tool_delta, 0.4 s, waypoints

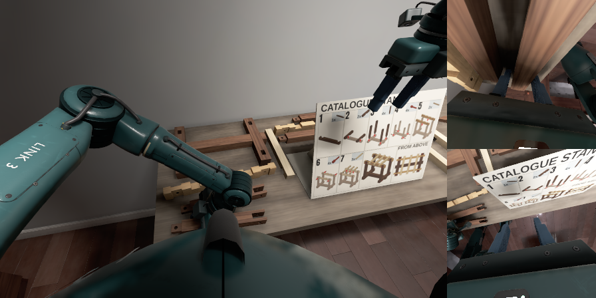R 348 225 333, 1 100 0, 98 -1 19, 51. L -79 529 187, -53 85 -7, 14 0 -99, 43. Base. Head 0 48. Camera 1350, 0 74 67, 100 0 0

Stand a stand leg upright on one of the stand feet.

R500500500 L501500501500500500460 E500499
